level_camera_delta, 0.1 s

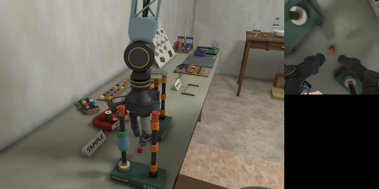R -9 428 577, -1 100 2, -42 -2 91, 26, tips 0 -26 176, 30 125 157, 0 23 178, -30 125 157. Camera 499, 0 43 90, 100 0 0

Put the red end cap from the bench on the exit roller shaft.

R500517501500500501500t500500500i500500500m500501500r500500500
